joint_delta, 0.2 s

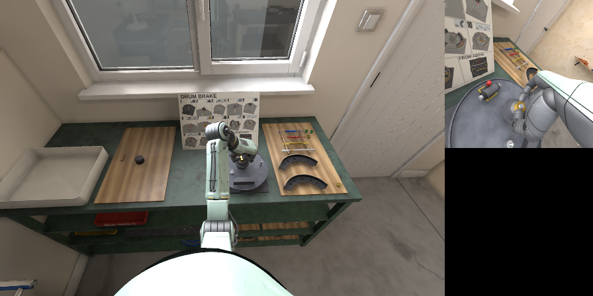R joints 14 27 93 -36 -104 60, 629 -249 104, 2 -1 -100, 5 -100 1, 8, tips 21 37 129, 24 74 131, 8 54 76, -13 51 67. Torso joints 625. Base. Head -14 48. Camera 108 -18 804, 65 -17 -74, -25 -97 0

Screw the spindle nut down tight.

R493539434469432619492t505529483i507471479m500500500r500500500 B500500500
